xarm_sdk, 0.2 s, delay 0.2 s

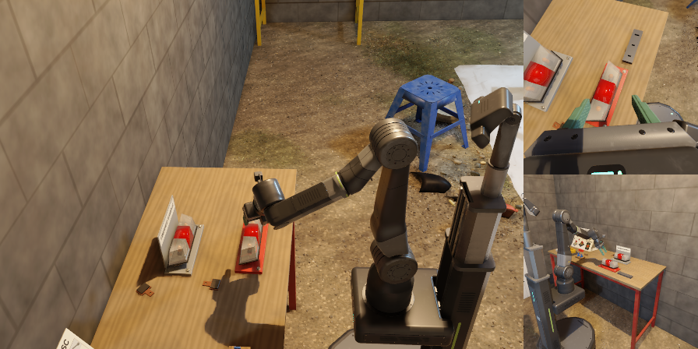R 474 -92 1019, 21 -47 -86, -92 -40 0, 76. Base. Camera 310 1115 2165, 9 -78 -62, -100 -8 -6
arm.set_servo_cartesian([474.2, -91.9, 1019.2, -179.7, -31.1, -66.8])
arm.set_gripper_position(586)
base.move(0.0, 0.0, 0.0)

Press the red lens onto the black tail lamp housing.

finish()
